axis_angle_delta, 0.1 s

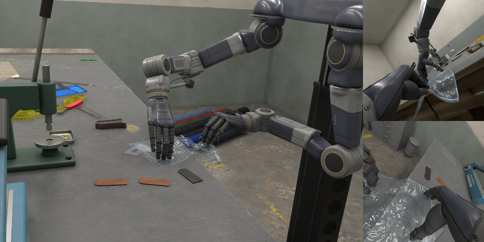R 534 8 20, 4 -10 -99, 8 99 -10, 96, tips 15 -12 123, 21 106 124, 4 106 125, -13 107 122, -28 103 103. L 388 -11 22, 78 14 -61, -60 -11 -79, 0, tips 12 -43 125, 22 -49 125, 4 -52 126, -12 -47 122, -27 -49 109. Camera 888 1002 463, -36 -87 -32, -93 36 6

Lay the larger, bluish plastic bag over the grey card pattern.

right position: 0.0 0.0 -0.2; rotation: -0.95 0.31 0.04 0.6; thumb: 0.0 0.0 0.0; index: 0.0 0.0 0.0; middle: 0.0 0.2 0.0; ring: 0.0 -0.1 0.0; little: 0.0 0.1 -0.1
left position: 0.0 0.0 0.0; thumb: 0.4 -1.4 -0.4; index: -0.1 0.6 -0.2; middle: 0.1 0.5 -0.2; little: 0.0 0.0 0.0
